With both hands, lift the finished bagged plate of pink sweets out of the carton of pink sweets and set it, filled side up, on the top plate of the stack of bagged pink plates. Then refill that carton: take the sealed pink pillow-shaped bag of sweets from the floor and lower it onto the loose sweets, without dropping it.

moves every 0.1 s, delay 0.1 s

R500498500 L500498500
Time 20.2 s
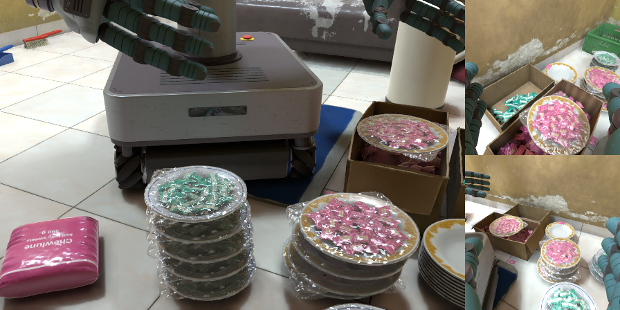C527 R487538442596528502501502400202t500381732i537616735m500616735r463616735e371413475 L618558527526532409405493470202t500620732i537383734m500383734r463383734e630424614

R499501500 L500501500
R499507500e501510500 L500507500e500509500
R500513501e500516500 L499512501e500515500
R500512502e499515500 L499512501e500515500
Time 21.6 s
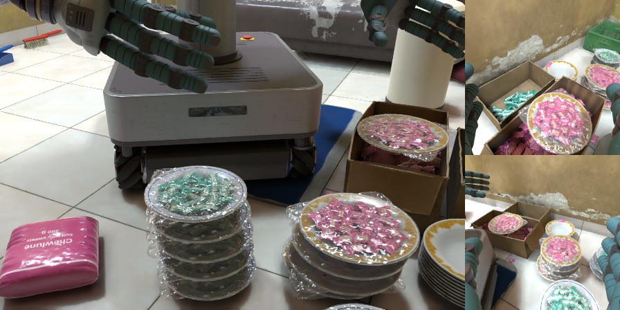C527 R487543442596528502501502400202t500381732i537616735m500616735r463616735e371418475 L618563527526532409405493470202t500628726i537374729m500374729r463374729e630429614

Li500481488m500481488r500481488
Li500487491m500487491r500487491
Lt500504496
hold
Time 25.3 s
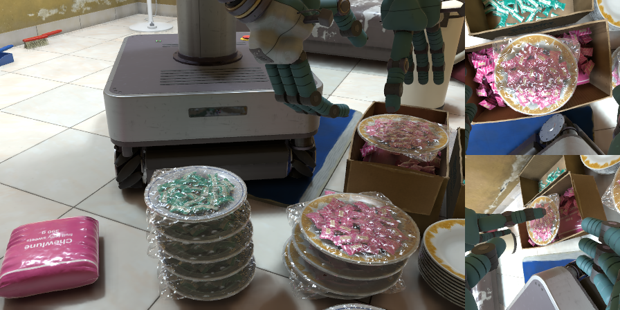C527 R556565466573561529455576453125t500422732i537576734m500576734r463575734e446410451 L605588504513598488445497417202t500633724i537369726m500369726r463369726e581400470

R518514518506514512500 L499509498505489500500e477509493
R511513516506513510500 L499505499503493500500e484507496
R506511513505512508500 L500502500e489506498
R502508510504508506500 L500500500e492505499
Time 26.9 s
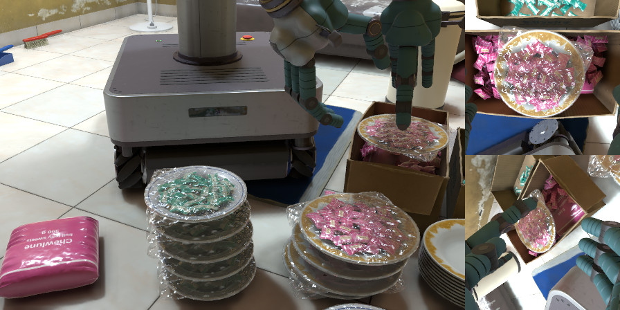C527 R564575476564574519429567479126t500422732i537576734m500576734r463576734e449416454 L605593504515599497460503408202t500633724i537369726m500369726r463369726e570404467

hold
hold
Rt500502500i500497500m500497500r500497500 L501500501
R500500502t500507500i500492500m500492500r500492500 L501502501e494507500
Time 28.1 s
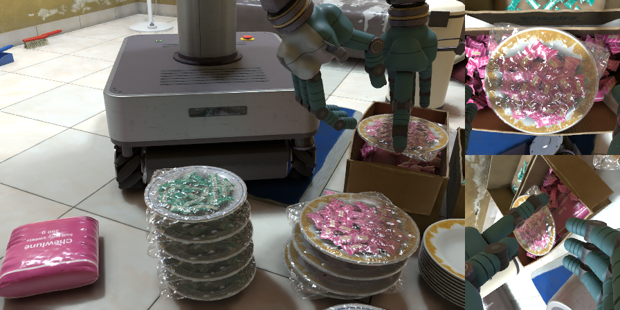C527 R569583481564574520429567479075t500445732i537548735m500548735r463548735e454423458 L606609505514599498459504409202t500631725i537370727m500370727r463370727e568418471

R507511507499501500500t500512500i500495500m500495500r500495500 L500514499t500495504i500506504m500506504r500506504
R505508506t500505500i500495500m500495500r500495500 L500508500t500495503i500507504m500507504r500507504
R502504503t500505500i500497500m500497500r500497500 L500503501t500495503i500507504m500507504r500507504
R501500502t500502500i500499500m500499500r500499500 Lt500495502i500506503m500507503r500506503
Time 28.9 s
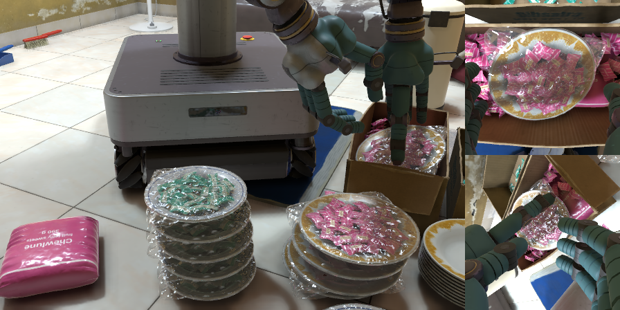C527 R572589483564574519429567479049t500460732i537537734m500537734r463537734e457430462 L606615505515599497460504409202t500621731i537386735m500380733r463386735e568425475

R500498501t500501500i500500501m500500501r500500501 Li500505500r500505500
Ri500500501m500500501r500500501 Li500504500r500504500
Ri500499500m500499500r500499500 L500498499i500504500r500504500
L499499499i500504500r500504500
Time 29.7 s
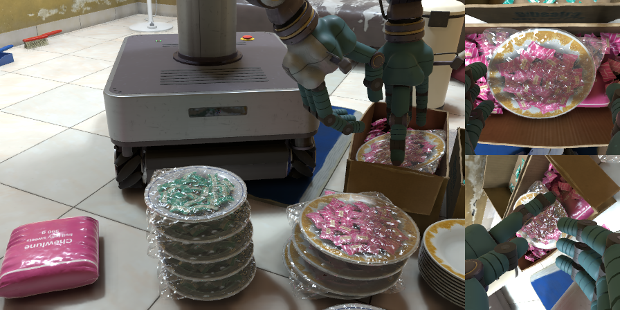C527 R572589483564574519429567479047t500461731i537536735m500536735r463536735e457430462 L606615505515599497460504409202t500625729i537398735m500379732r463398735e568425475

Li500504500r500504500
Li500504500r500504500
Li500504500r500504500
Li500504500r500504500
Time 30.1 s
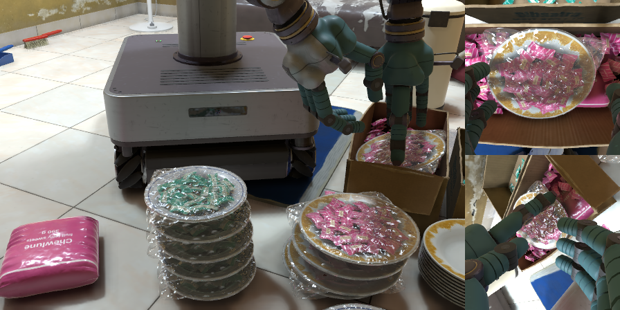C527 R572589483564574519429567479047t500461731i537536735m500536735r463536735e457430462 L606615505515599497460504409202t500625729i537403735m500379732r463403735e568425475

Li500504500r500504500
Li500504500r500504500
Li500504500r500504500
Li500504500r500504500
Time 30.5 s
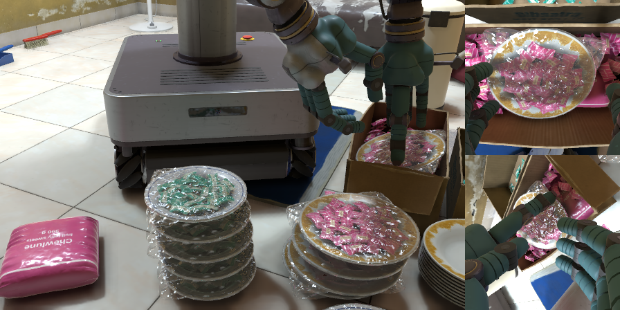C527 R572589483564574519429567479047t500461731i537536735m500536735r463536735e457430462 L606615505515599497460503409202t500625729i537408735m500379732r463408735e568425475

Li500504500r500504500
Li500504500r500504500
Li500504500r500504500
Li500504500r500504500
Li500504500r500504500
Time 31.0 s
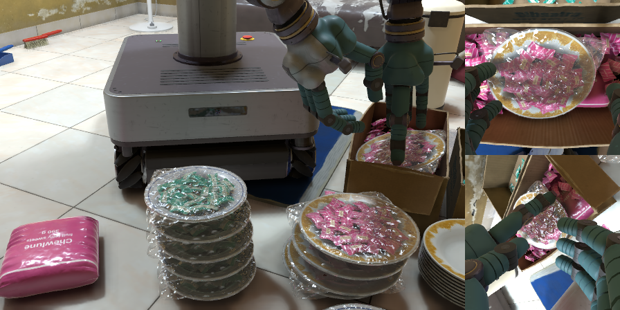C527 R572589483564574519429567479047t500461731i537536735m500536735r463536735e457430462 L606615505515599497460504409202t500625729i537413735m500379732r463413735e568425475

Li500504500r500504500
Li500504500r500504500
Li500505500r500505500
Li500505500r500505500
Li500505500r500505500
Li500505500r500505500
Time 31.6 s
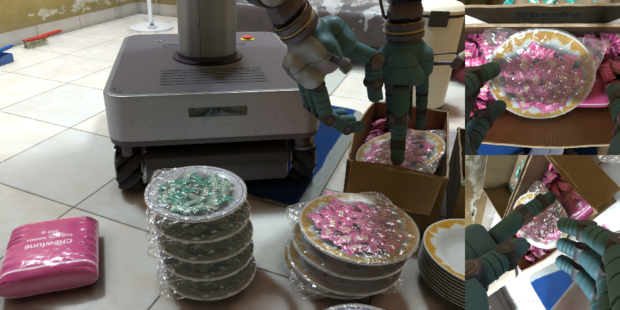C527 R572589483564574519429567479047t500461731i537536735m500536735r463536735e457430462 L606615505515599497460504409202t500625729i537421735m500379732r463421735e568425475

Li500505500r500505500
Li500505500r500505500
Li500505500r500505500
Li500505500r500505500
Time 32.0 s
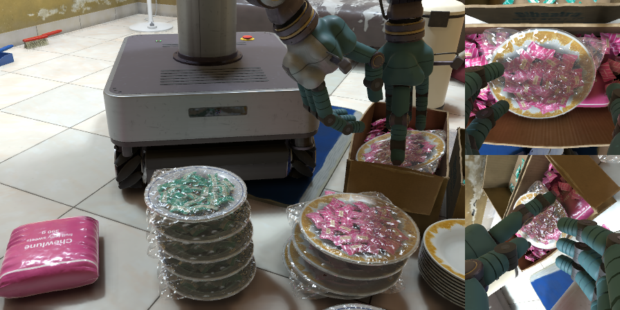C527 R572589483564574519429567479047t500461731i537536735m500536735r463536735e457430462 L606615505515599497460503409202t500625729i537426735m500379732r463426735e568425475

Li500505500r500505500
Li500505500r500505500
Li500505500r500505500
Li500505500r500505500
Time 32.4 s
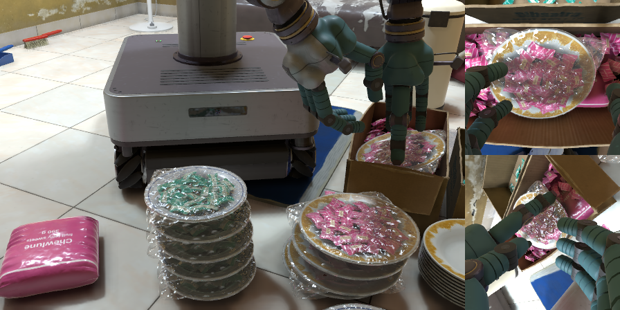C527 R572589483564574519429567479047t500461731i537536735m500536735r463536735e457430462 L606615505515599497460504409202t500625729i537432735m500379732r463432735e568425475

Li500505500r500505500
Li500505500r500505500
Li500505500r500505500
Li500505500r500505500
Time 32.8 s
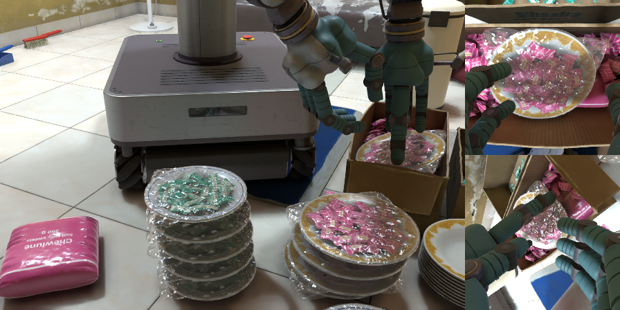C527 R572589483564574519429567479047t500461731i537536735m500536735r463536735e457430462 L606615505515599497460503409202t500625729i537438735m500379732r463438735e568425475

Li500505500r500505500
Li500505500r500505500
Li500505500r500505500
Li500505500r500505500
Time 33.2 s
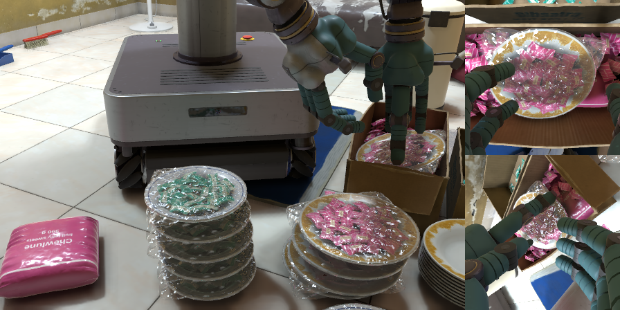C527 R572589483564574519429567479047t500461731i537536735m500536735r463536735e457430462 L606615505515599497460504409202t500625729i537444735m500379732r463444735e568425475

Li500505500r500505500
Li500505500r500505500
Li500505500r500505500
Li500505500r500505500
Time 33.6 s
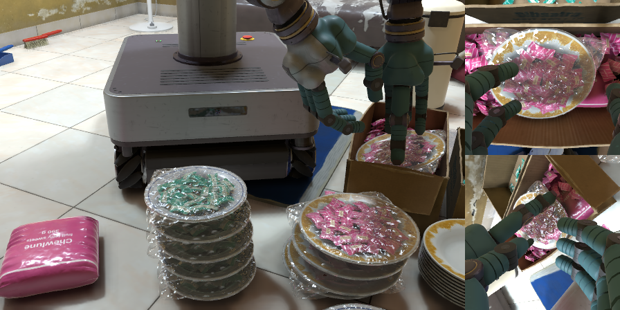C527 R572589483564574519429567479047t500461731i537536735m500536735r463536735e457430462 L606615505515599497460503409202t500625729i537450735m500379732r463450735e568425475

Li500506500r500506500
Li500506500r500506500
Li500506500r500506500
Li500505500r500505500
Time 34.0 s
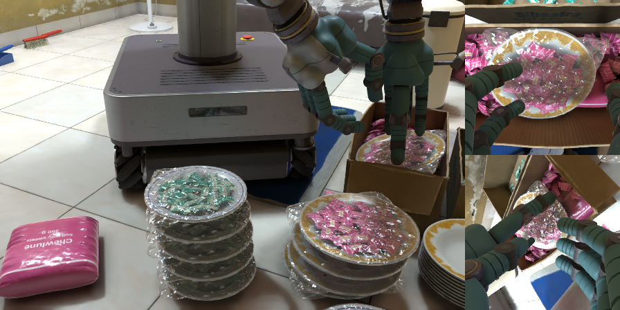C527 R572589483564574519429567479047t500461731i537536735m500536735r463536735e457430462 L606615505515599497460503409202t500625729i537456735m500379732r463456735e568425475

Li500505500r500505500
Li500505500r500505500
Li500505500r500505500
Li500505500r500505500
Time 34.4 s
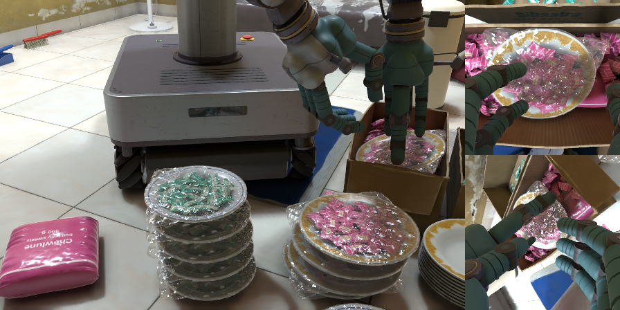C527 R572589483564574519429567479047t500461731i537536735m500536735r463536735e457430462 L606615505515599497460503409202t500625729i537463735m500379732r463463735e568425475

Li500505500r500505500
Li500505500r500505500
Li500505500r500505500
Li500505500r500505500
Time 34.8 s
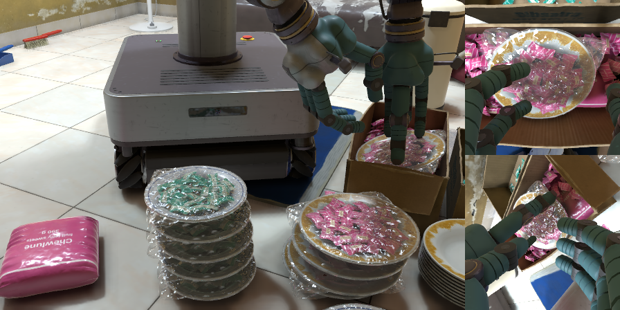C527 R572589483564574519429567479047t500461731i537536735m500536735r463536735e457430462 L606615505515599497460504409202t500626729i537469735m500379732r463469735e568425475

Li500505500r500505500
Li500505500r500505500
Li500505500r500505500
Li500505500r500505500
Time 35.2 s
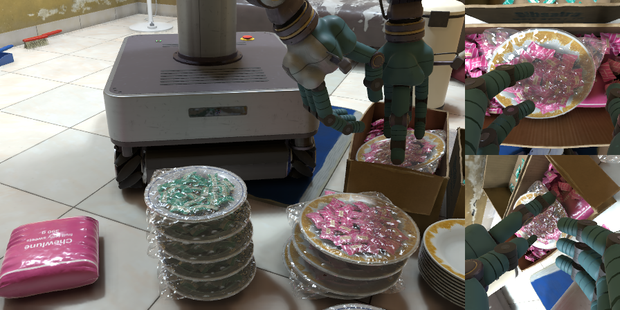C527 R572589483564574519429567479047t500461731i537536735m500536735r463536735e457430462 L606615505515599497460503409202t500626729i537475735m500379732r463475735e568425475

Li500505500r500505500
Li500505500r500505500
Li500505500r500505500
Li500506500r500506500
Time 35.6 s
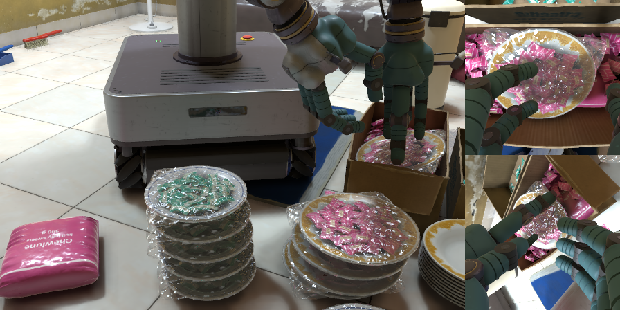C527 R572589483564574519429567479047t500461731i537536735m500536735r463536735e457430462 L606615505515599497460503409202t500626729i537481735m500379732r463481735e568425475

Li500506500r500506500
Li500506500r500506500
Lt500493502i500501499r500501499
Lt500471505i500503498m500504502r500503498
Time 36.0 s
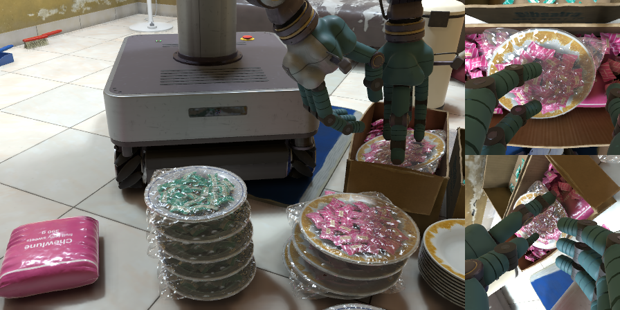C527 R572589483564574519429567479047t500461731i537536735m500536735r463536735e457430462 L606615505515599497460503409202t500625729i537488735m500379732r463488735e568425475

Lt500478503i500503500m500502502r500503500
Lt500481500i500502501m500504502
Lt500486499m500505501r500501501
Lt500484499m500507500
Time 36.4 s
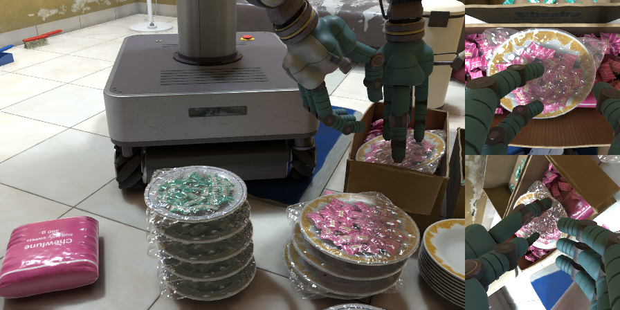C527 R572589483564574519429567479047t500461731i537536735m500536735r463536735e457430462 L606615505515599497460504409191t500601733i537491735m500382734r463491734e568425475

Lt500483500m500505500
Lt500486500m500505500
Lt500489500m500505500
Lt500492500m500505500
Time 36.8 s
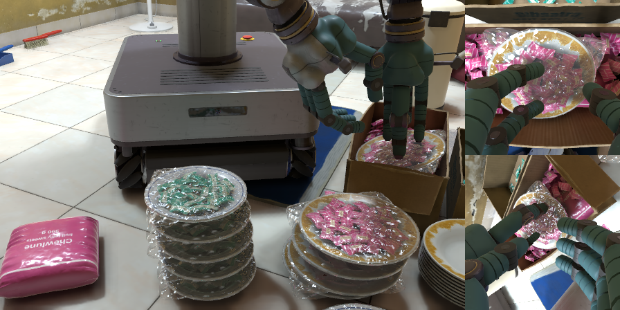C527 R572589483564574519429567479047t500461731i537536735m500536735r463536735e457430462 L606615505515599497460504409164t500582732i537491735m500390735r463491735e568425475

Lt500494500m500504500
Lt500489500i500451501m500536502r500450501
Lt500496500m500531502
Lt500505500i500447499m500518500r500447499
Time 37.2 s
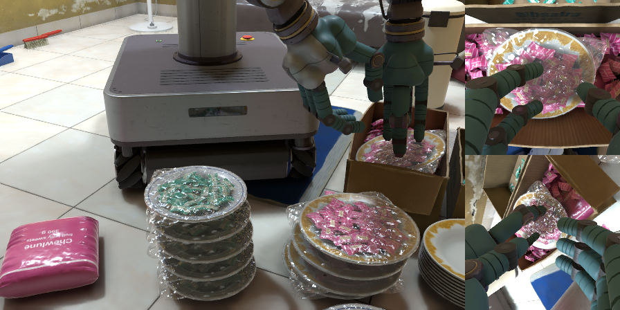C527 R572589483564574519429567479047t500461731i537536735m500536735r463536735e457430462 L606615505515599497460504409141t500573732i537480736m500404736r463480736e568425475

Lt500513500i500471499m500499498r500471499
Lt500517500i500472498m500490498r500472498
Lt500518500i500476499m500486499r500476499
Lt500517500i500477499m500483499r500478499
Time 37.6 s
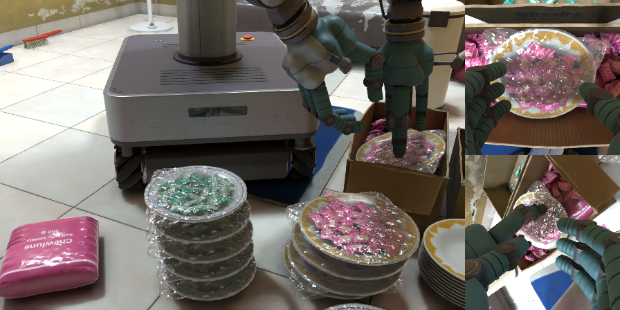C527 R572589483564574519429567479047t500461731i537536735m500536735r463536735e457430462 L606615505515599497460504409133t500581732i537426736m500420735r463425736e568425475

Lt500516500i500481500m500483500r500482500
Lt500519500i500482500m500486500r500482500
Lt500518500i500484500m500483500r500484500
Lt500520498i500488499r500483498
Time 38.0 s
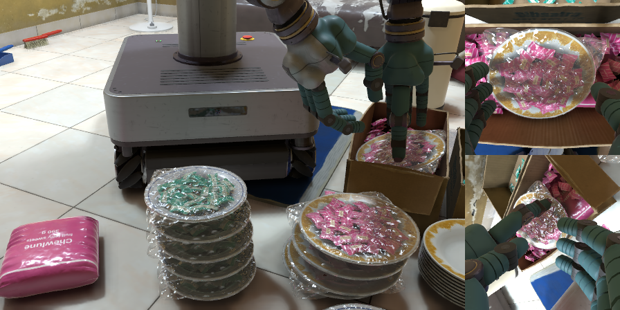C527 R572589483564574519429567479047t500461731i537536735m500536735r463536735e457430462 L606615505515599497460504409176t500602733i537397735m500398735r463398735e568425475

Lt500515497i500484495m500482495r500483495
Lt500517492i500482491m500482491r500483491
Lt500516491i500483490m500483490r500486491
hold
